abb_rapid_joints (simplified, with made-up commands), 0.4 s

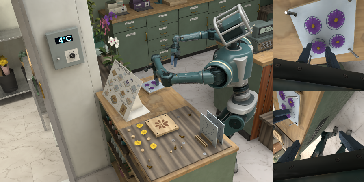R joints 92 34 -95 74 -55 74 -159, 526 -93 970, -16 55 -82, 19 -80 -57, 110. L joints 82 25 -81 73 -99 94 86, 551 135 913, -1 1 -100, 62 -78 -1, 39. Torso joints 373. Base. Camera -448 1700 2034, 52 -67 -54, -82 -57 -9
T_ROB_R: MoveAbsJ [91.8,34.0,-94.6,74.4,-54.5,74.1,-159.2], v10, fine, tool0;
T_ROB_R: g_MoveTo 110.0;
T_ROB_L: MoveAbsJ [81.5,24.9,-81.1,73.4,-98.8,93.5,86.2], v10, fine, tool0;
T_ROB_L: g_MoveTo 39.1;
Set_torso [373.4];
Set_base [0.0,0.0,0.0];

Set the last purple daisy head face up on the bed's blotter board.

T_ROB_L: MoveAbsJ [80.0,25.0,-81.8,73.3,-99.7,91.8,86.5], v50, fine, tool0;
T_ROB_L: g_MoveTo 54.1;
Set_base [0.0,-0.2,0.0];
